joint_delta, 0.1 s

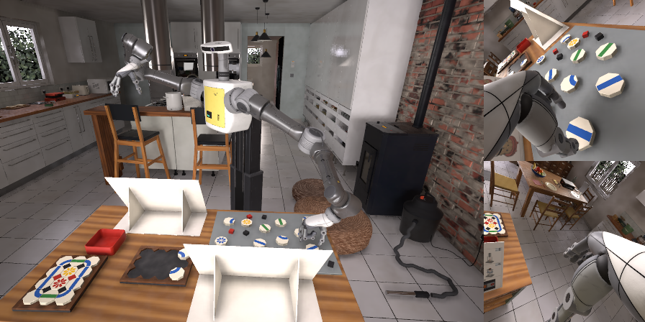R joints 94 59 -48 107 -102 102 -115, 549 -119 1444, 0 0 -100, 100 0 0, 104, tips 9 -10 133, 25 112 135, 7 113 135, -11 113 131. L joints -30 63 22 56 114 -83 -111, 140 769 910, 2 -2 -100, -64 77 -3, 37, tips 13 -14 134, 16 -87 136, 7 -47 80, -11 -44 71. Torso joints 915. Base. Camera 893 1291 1609, -56 -74 -37, -80 60 1

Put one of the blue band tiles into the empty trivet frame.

L524498488458486485475499t500501500i500500500m500500500r500500500 B500500500
